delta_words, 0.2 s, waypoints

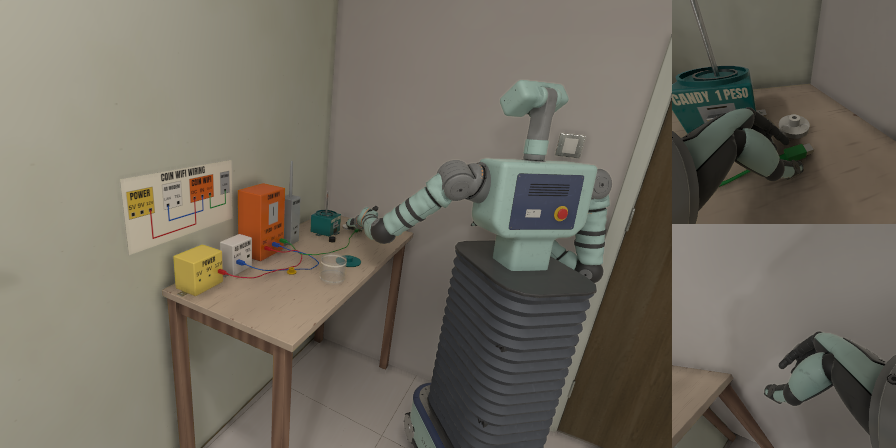R 624 500 1541, -76 50 42, 48 0 88, 17, tips 13 19 104, 13 60 105, 5 37 63. L 141 626 1709, 30 71 64, 91 0 -42, 17, tips 12 -19 105, 13 -60 105, 5 -36 62. Base. Camera 641, 2 33 94, 100 -7 0

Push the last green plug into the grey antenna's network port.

R right 0 close 1t500500500i500500500m500500500 L down 5 away 1 tipaway 0 open 1i499500500m500500500 B500500500
